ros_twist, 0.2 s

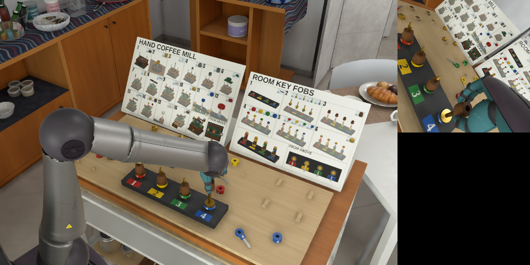R 498 -58 955, 2 -2 -100, 75 66 0, 22, tips 15 28 124, 24 64 125, 7 65 126, -10 43 56, -22 41 51. Base. Camera -104 -610 1783, 56 55 -61, 69 -72 -1

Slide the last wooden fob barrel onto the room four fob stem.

twist: {linear: {x: -0.005, y: 0.000, z: -0.033}, angular: {x: -0.01, y: -0.03, z: 0.00}}
gripper: {position: 0.007}
thumb: {thumb_x: 0.000, thumb_y: 0.000, thumb_z: 0.000}
index: {index_x: 0.000, index_y: 0.000, index_z: 0.000}
middle: {middle_x: 0.000, middle_y: 0.000, middle_z: 0.000}
ring: {ring_x: 0.000, ring_y: 0.000, ring_z: 0.000}
little: {little_x: 0.000, little_y: 0.000, little_z: 0.000}
cmd_vel: {linear: {x: 0.000, y: 0.000}, angular: {z: 0.00}}
